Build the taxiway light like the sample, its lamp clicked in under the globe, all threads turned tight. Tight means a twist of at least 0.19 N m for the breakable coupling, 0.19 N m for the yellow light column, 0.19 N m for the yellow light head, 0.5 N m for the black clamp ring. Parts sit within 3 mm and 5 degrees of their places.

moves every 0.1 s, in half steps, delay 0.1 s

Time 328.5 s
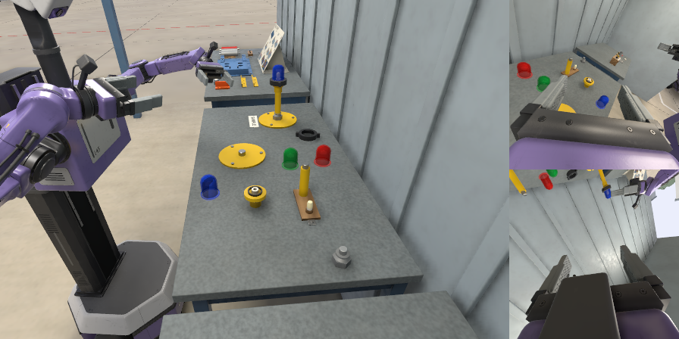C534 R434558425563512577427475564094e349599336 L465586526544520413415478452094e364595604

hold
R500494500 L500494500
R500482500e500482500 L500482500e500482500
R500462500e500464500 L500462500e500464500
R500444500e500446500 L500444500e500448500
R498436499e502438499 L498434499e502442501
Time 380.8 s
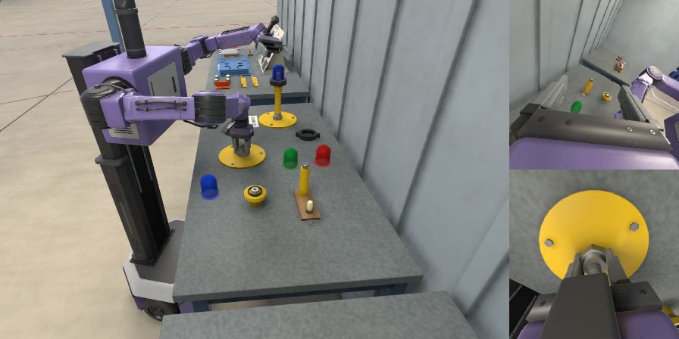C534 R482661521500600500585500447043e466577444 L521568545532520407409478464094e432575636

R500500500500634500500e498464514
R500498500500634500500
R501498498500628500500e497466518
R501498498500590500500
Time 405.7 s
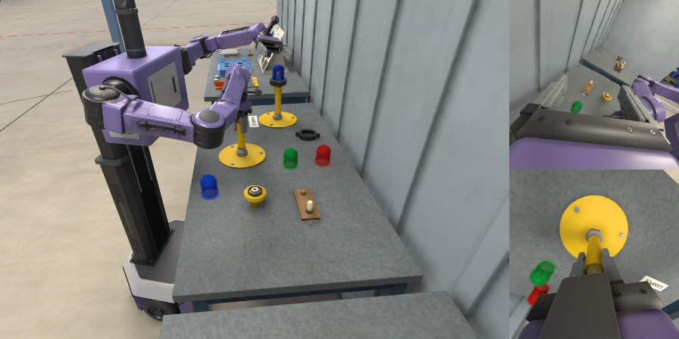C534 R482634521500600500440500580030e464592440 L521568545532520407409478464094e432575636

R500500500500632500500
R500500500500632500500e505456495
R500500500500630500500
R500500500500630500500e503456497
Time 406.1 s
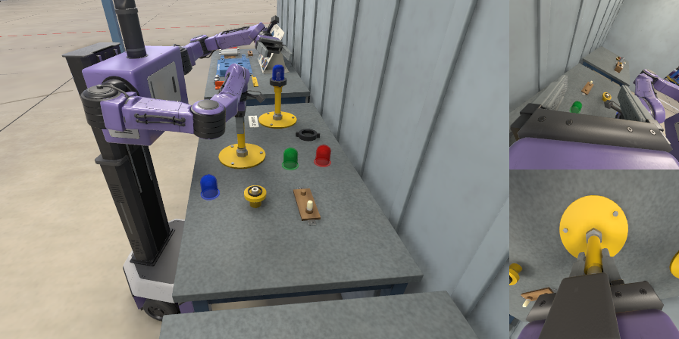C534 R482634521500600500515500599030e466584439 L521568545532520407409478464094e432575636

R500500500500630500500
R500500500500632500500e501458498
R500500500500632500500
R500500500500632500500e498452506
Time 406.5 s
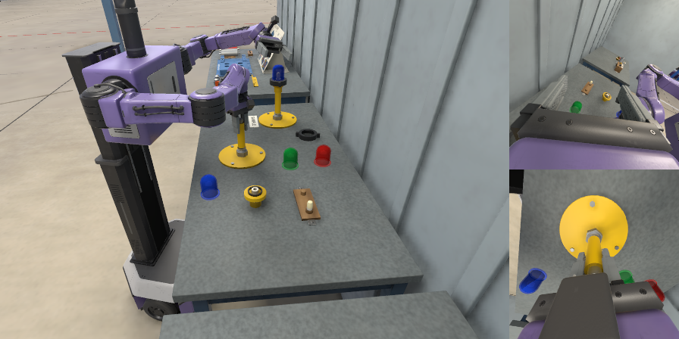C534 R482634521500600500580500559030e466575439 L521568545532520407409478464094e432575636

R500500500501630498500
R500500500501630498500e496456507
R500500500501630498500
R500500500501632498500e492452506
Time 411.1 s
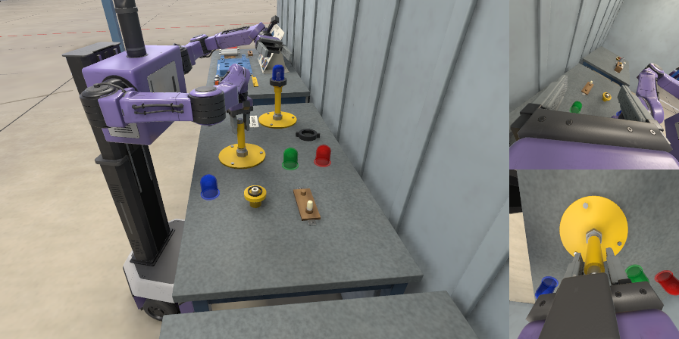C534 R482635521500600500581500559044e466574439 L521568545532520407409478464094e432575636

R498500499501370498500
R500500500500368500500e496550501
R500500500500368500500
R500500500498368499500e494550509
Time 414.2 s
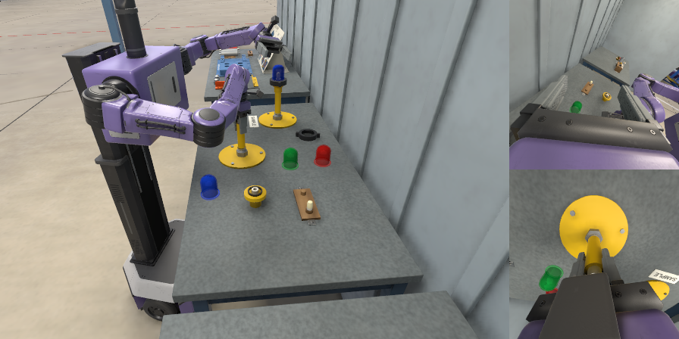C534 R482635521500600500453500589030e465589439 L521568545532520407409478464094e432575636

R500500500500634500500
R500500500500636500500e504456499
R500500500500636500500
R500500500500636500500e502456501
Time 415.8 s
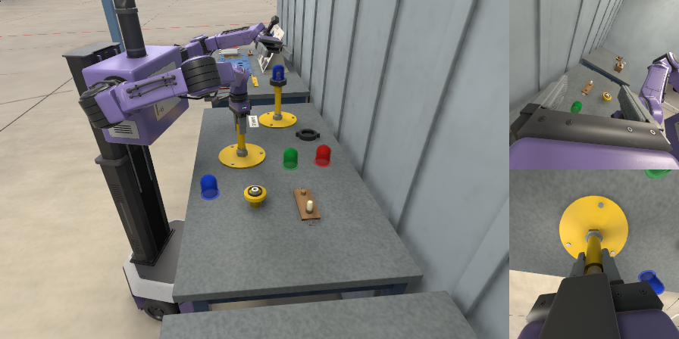C534 R482635521500600500536500407030e463554443 L521568545532520407409478464094e432575636

R500500500501634498500e479448525
R500500500501636498500
R500500500500636500500e473448532
R500500500500628500500
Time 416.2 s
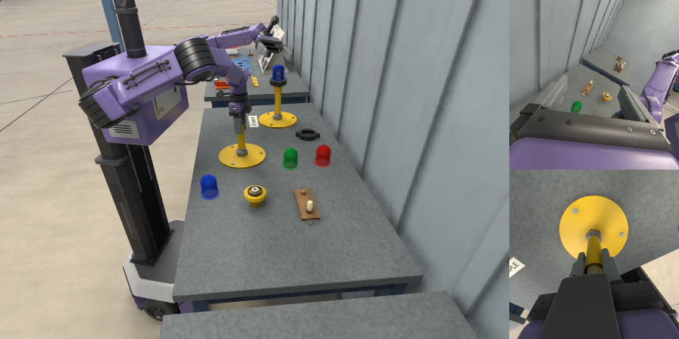C534 R482635521500600500457500410030e460545448 L521568545532520407409478464094e432575636

R500500500501590498500
hold
hold
hold
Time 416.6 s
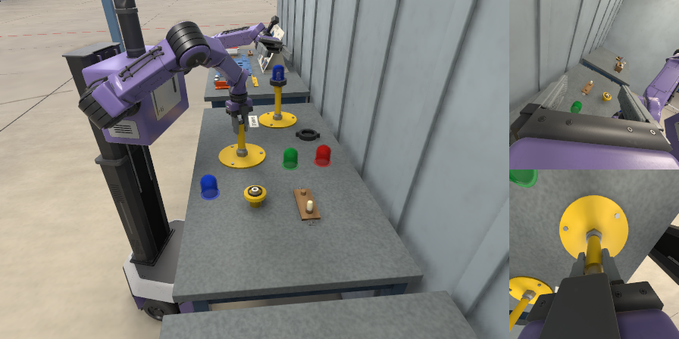C534 R482635521500600500414500449030e456539453 L521568545532520407409478464094e432575636

hold
R501500498500502500514
Re503504497
hold
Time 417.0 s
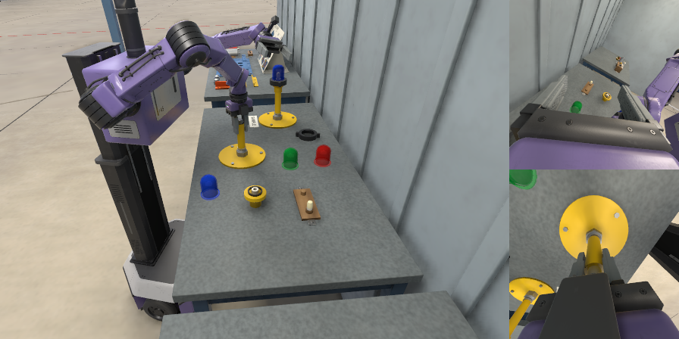C534 R482635521500600500414500450044e456538453 L521568545532520407409478464094e432575636

R502498501
hold
hold
hold
hold
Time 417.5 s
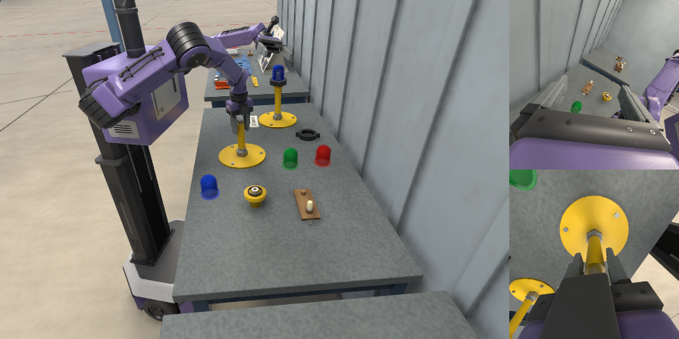C534 R482635521500600500413500450044e456539452 L521568545532520407409478464094e432575636

R498494499500492500500
R498488499500482500500
R500474500500464500500
R500462500498446499500e504504476
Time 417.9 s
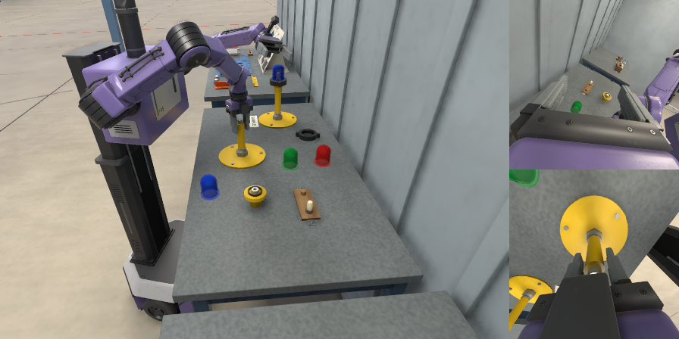C534 R482634521500600500416500445044e456539452 L521568545532520407409478464094e432575636

R500446500500424500500e507508467
R500434500500408500540e508510463
R501422498501402498540e506506462
R501418488499408496540e500498461
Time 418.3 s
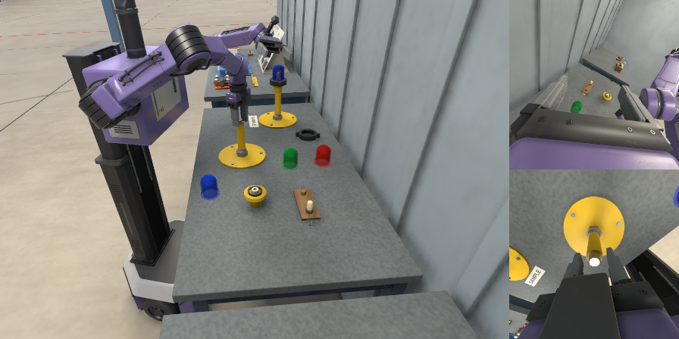C534 R482624521500600500450500414062e457540447 L521568545532520407409478464094e432575636

R501420449498436491517e487482432
R500432403498464485500e470470399
R500458366499484481500e458472369
R501486345499492481500e451486357
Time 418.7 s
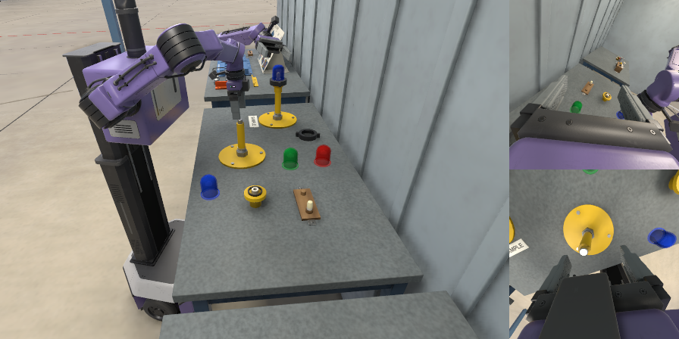C534 R482611511507600500484501401094e455537436 L521568545532520407409478464094e432575636

R501512339497494481500e445504355
R503528339497494481500e438522358
R504540344497494481500e430538364
R505546346497494481500e421552368
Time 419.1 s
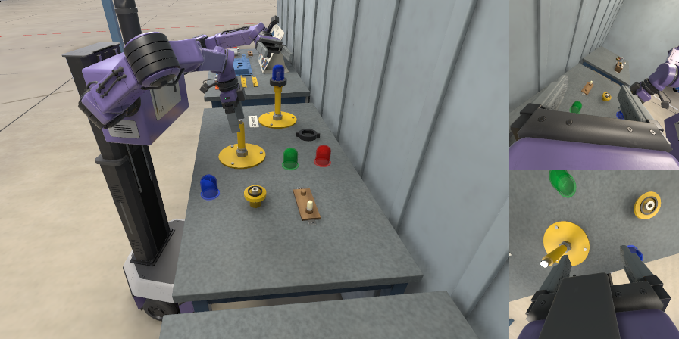C534 R483612484519598500490502401094e445537410 L521568545532520407409478464094e432575636

R506556349497494481500e414566376
R510566352497494481500e408576387
R515578363497494481500e409584404
R522588377496494482500e420586425
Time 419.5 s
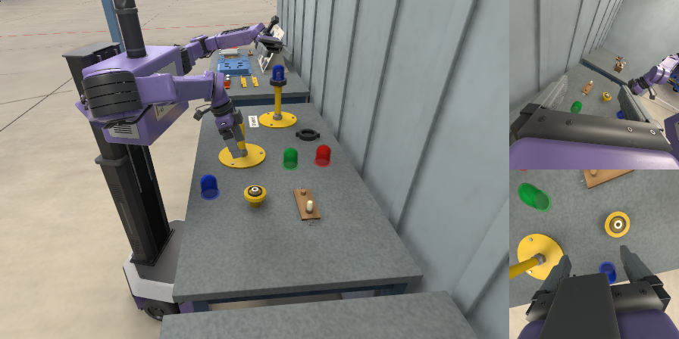C534 R484622458531595500495502400094e431548388 L521568545532520407409478464094e432575636

R525590411496496484500e450574454
R527584443497498487500
R524562473
R515538489499500496500
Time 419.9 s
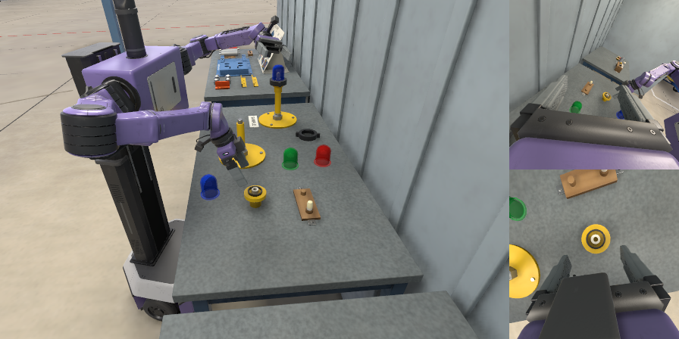C534 R489636443539592500498501400094e420561378 L520568544532520407409478464094e432575636

R507516498
hold
hold
hold
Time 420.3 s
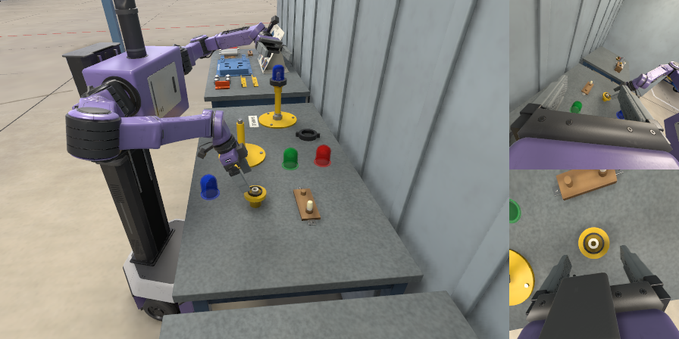C534 R490640442541591499498500400094e421563378 L521568545532520407409478464094e432575636

hold
R508518502
R516538500
R531568500
R540584498
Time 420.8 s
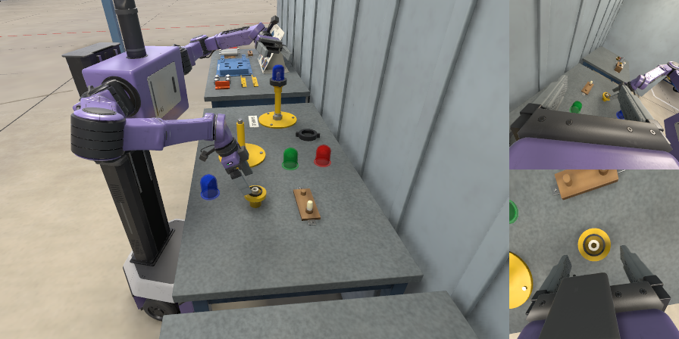C534 R492644442540591499498500400094e423563379 L520568545532520407409478464094e432575636

R535576501e540532514
R523554500
R510526501
hold
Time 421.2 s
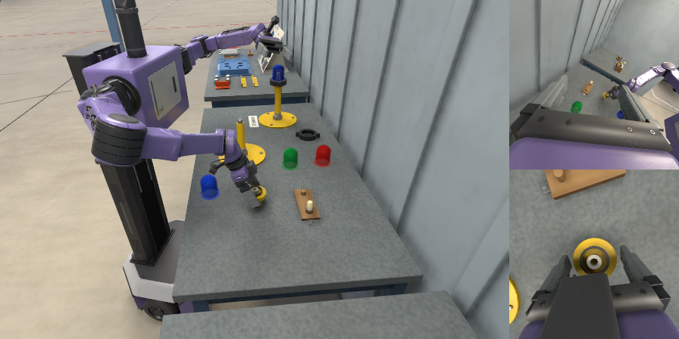C534 R497656442540592499498500400094e430568382 L521568545532520407409478464094e432575636

hold
hold
R500498500500500500460
R500498500500500500460
R500498500500500500460
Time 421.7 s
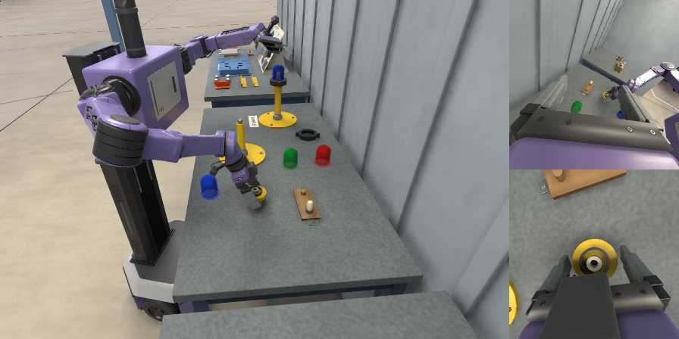C534 R497656442540591499498500400092e430569382 L521568545532520407409478464094e432575636

R500500500500500500490
R500500500500500500490
R500500500500500500490
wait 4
R500494500
R500484500
R499460502500494500500
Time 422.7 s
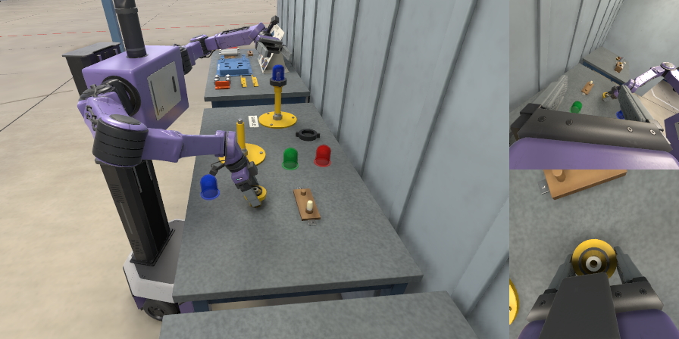C534 R497656442540592499498500400073e430569382 L521568545532520407409478464094e432575636

R498436506499490502500
R495406517499480504500
R493386533499474504500e482454499
R490378553499466504500e490452506
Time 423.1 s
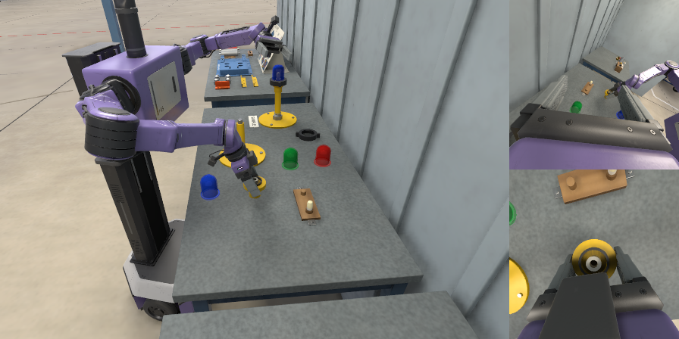C534 R497644444539592502505500400073e428564381 L521568545532520407409478464094e432575636

R486382571499464504500e504452516
R483392589499464504500e522448528
R480402600499466502500e530450535
R480410608499466502500
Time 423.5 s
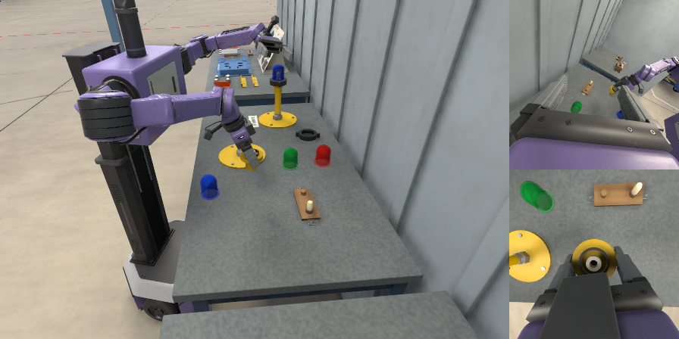C534 R495624456536593509526500403073e428556383 L521568545532520407409478464094e432575636

R478418614501464502500
R477426620501464502500
R476434624502464501500e549460565
R475442628502464499500e550468569
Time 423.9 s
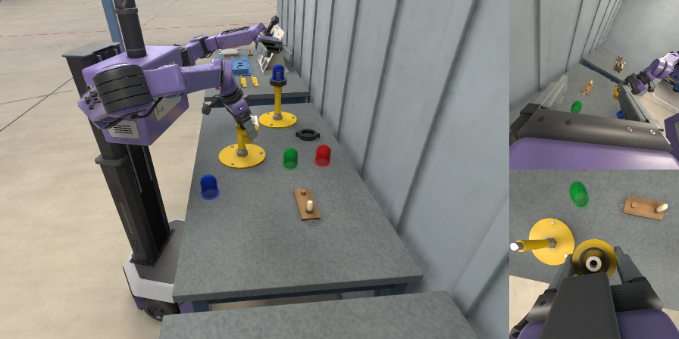C534 R491611476532593516545500411073e435547392 L521568545532520407409478464094e432575636

R474448630502464499500e551474573
R474458632503464497500e552476580
R475466634505466497500e552482586
R474482638505466497500e553492590
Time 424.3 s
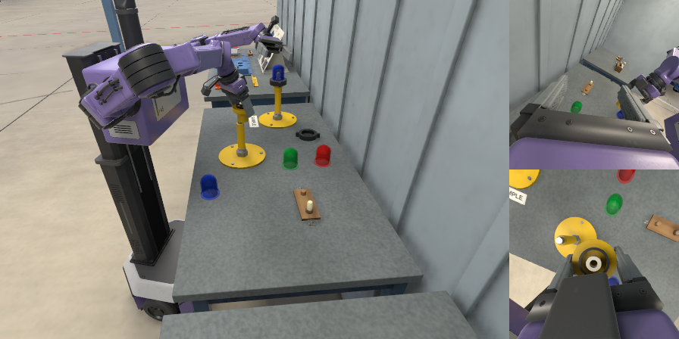C534 R487602498529593524563500423073e444541404 L521568545532520407409478464094e432575636

R476500632505466497500e551504592
R479528604505470495500e543520571
R486550569503478495500e535530546
R493548533503486497500e524528521
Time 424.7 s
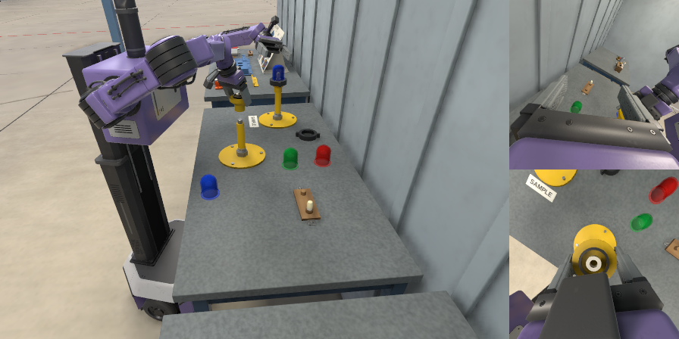C534 R483603520525592530577500436073e453541420 L521568545532520407409478464094e432575636

R497536510
hold
hold
hold
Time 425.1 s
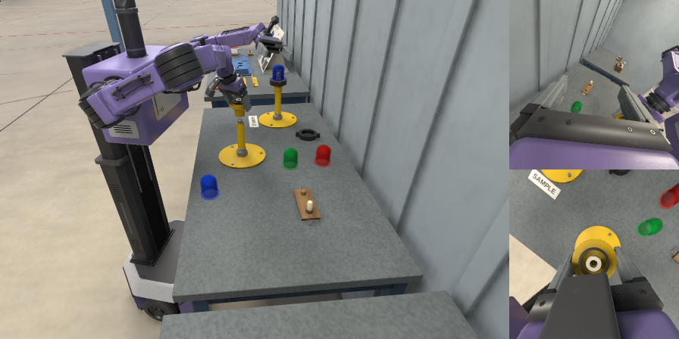C534 R483609522525591532580500439073e456544423 L521568545532520407409478464094e432575636

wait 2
R500500500
R500504500
R499508502
R498512501
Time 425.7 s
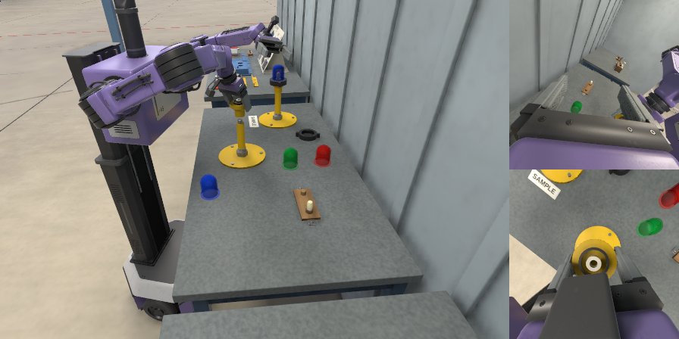C534 R483610522525591532580500439073e456544423 L521568545532520407409478464094e432575636

R498514501
R498514499
R501514498
R501512498
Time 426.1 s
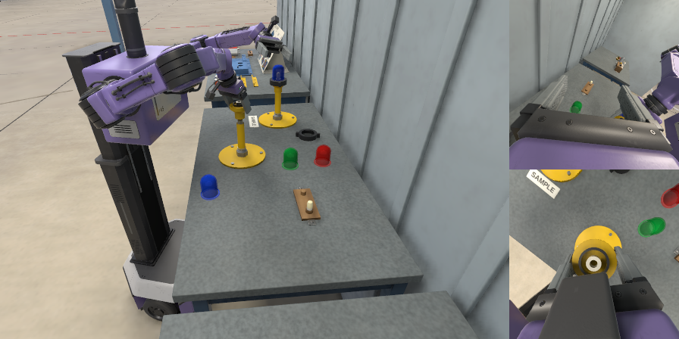C534 R483612522525591532580500439073e456545423 L521568545532520407409478464094e432575636

R500512500
R500512500
R500512500
R500512500
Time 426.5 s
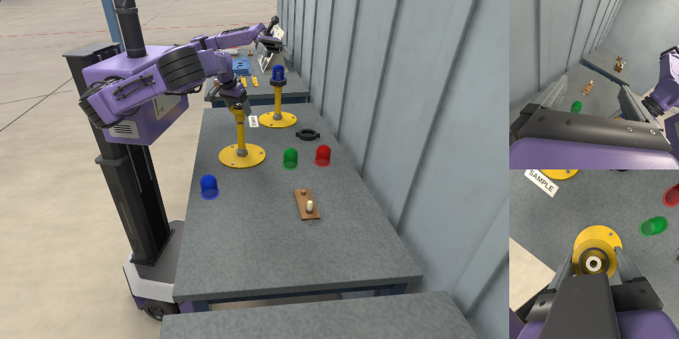C534 R483614522525591532580500439073e457546423 L521568545532520407409478464094e432575636

R498508499
hold
hold
hold
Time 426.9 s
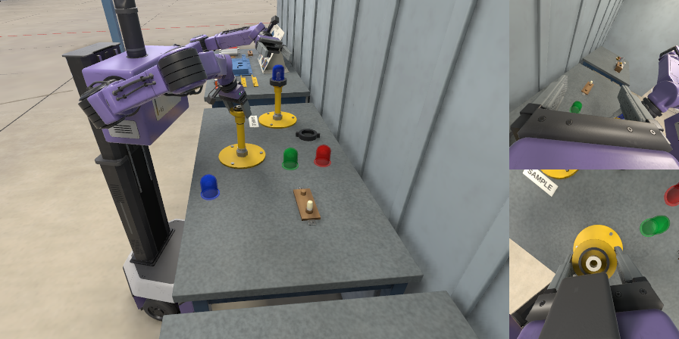C534 R483616522525591533579500439073e457546423 L521568545532520407409478464094e432575636

R500502500500500500517
hold
hold
hold
R501500498495500505500
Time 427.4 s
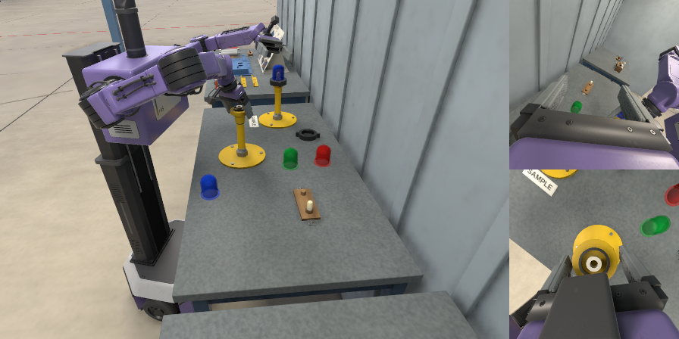C534 R483616522525591533580500439090e457547424 L521568545532520407409478464094e432575636

R501500498482500512500e507496529
R499500498472500522500
R497500497464500526500
R497498497462500527500
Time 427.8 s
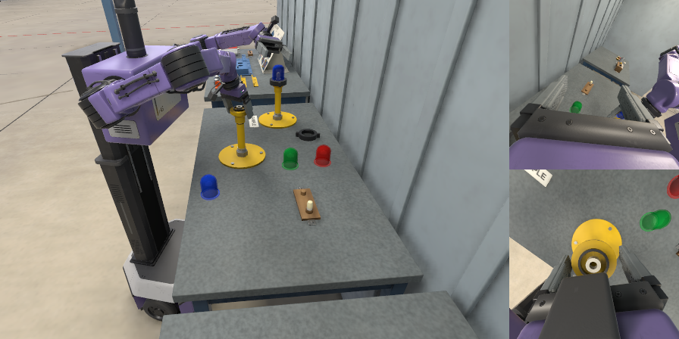C534 R483616522517596523579500439090e458546427 L521568544532520407409478464094e432575636

R495498495462500527500
R495496497468480521500e507506560
R497498497479438511500
R498498499491398504500e522552504
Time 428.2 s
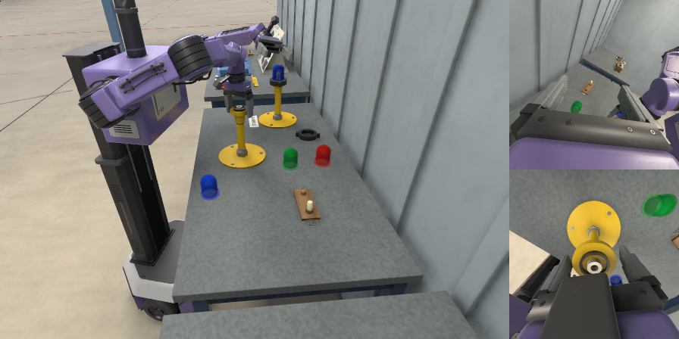C534 R482616521502600502583500444090e459544440 L521568545532520407409478464094e432575636

R501500498498374501500
R501500498500368500500e522564487
R500502500500366500500
R500500500500366500500e516562494
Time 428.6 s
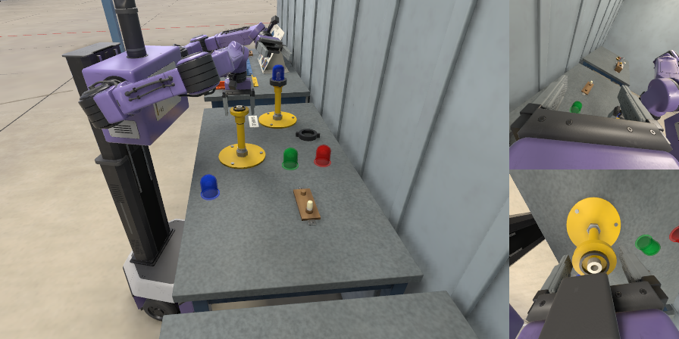C534 R482616521500600500599500514090e463553440 L521568545532520407409478464094e432575636

R500500500500366500500
R500500500500368500500e511562497
R500500500501368498500
R500500500501368498500e507562504
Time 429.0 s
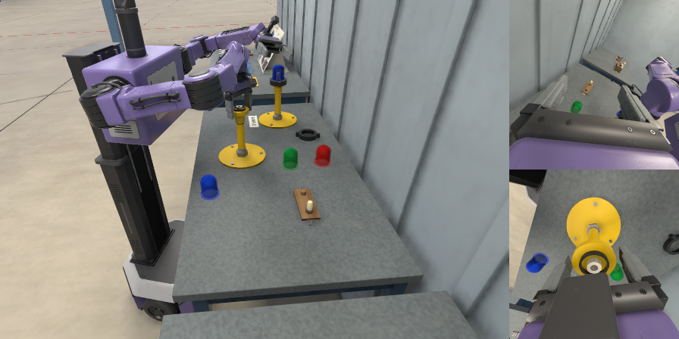C534 R482616521500600500558500581090e465563439 L521568545532520407409478464094e432575636

R500500500500366500500e505562505
R498500499498366499500
R500500500498366499500e501558513
R500500500500368500500
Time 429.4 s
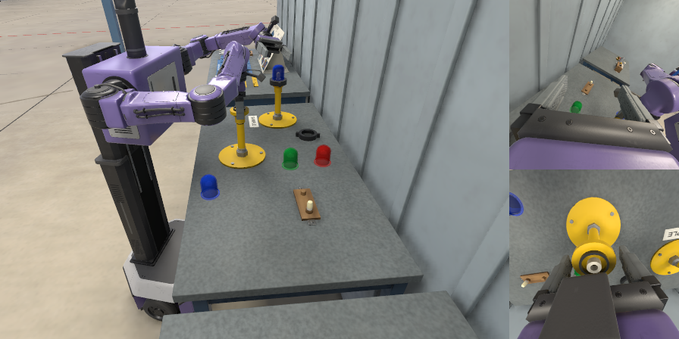C534 R482616521500600500482500598090e466574440 L521568545532520407409478464094e432575636

R500500500500368500500e496562514
R500500500500368500500
R498502499500366500500e496536507
R500500500500366500500e498518508
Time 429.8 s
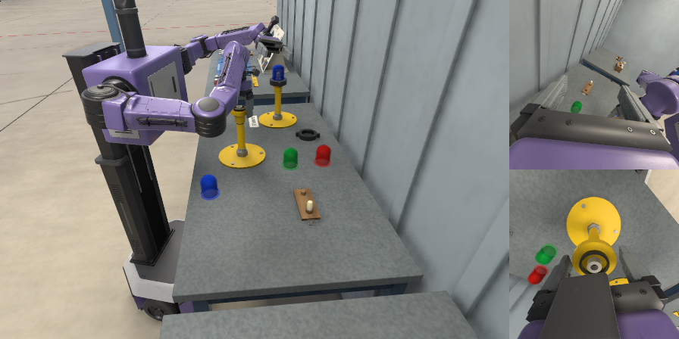C534 R482616521500600500417500555090e466584442 L521568545532520407409478464094e432575636

R500500500500366500500e499508504
R500500500500386500500
R498500499500430500500
R498500499500470500500
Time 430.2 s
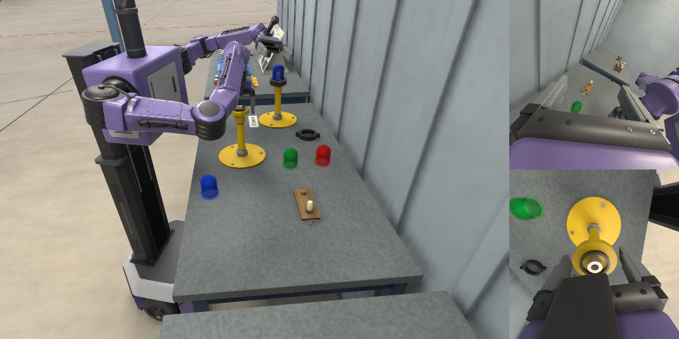C534 R482616521500600500401500483090e465587443 L521568545532520407409478464094e432575636

hold
R500500500500500500460
R500500500500500500460
R500500500500500500460
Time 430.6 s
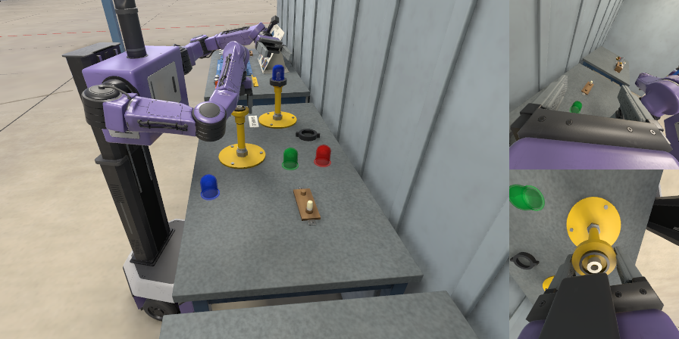C534 R482616521500600500403500477072e465588443 L521568545532520407409478464094e432575636

R500500500500500500490
R500500500500500500490
R500500500500500500490
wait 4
R500500500500544500500
R500500500500588500500
R500500500500624500500e506442479
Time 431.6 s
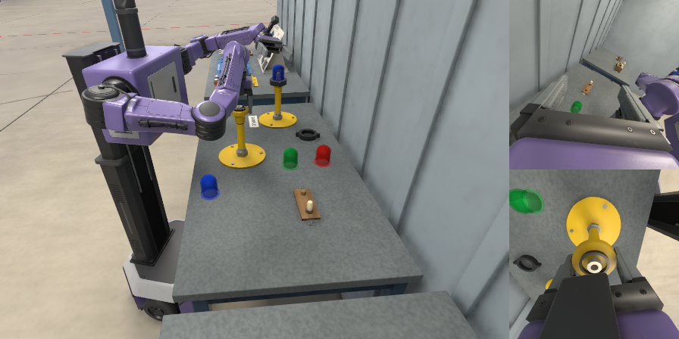C534 R482616521500600500401500488072e465587443 L521568545532520407409478464094e432575636

R501500498500632500500e504444485
R500500500500632500500
R500500500500632500500e500442492
R498500499500632500500
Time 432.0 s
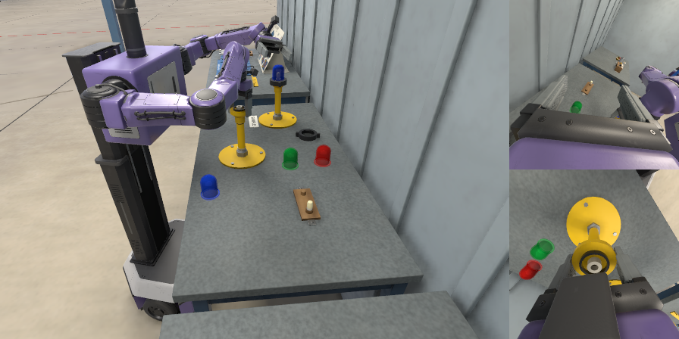C534 R482616521500600500422500562072e466577440 L521568545532520407409478464094e432575636

R498500499500632500500e496444493
R498500499500632500500
R498500499500632500500e492444498
R498500499500632500500
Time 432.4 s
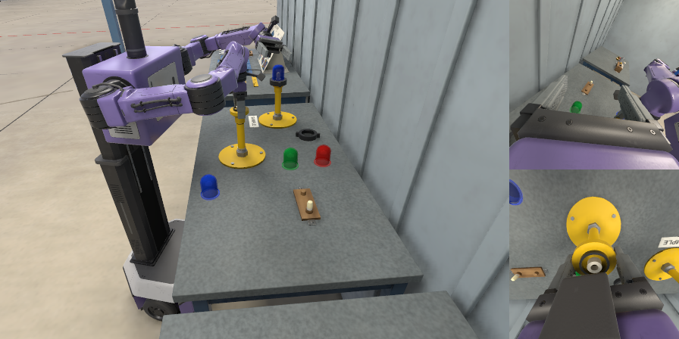C534 R482616521500600500490500599072e466567439 L521568545532520407409478464094e432575636

R498500501500630500500e489444503
R499500502500630500500
R499500502500632500500e483444508
R499500502500632500500
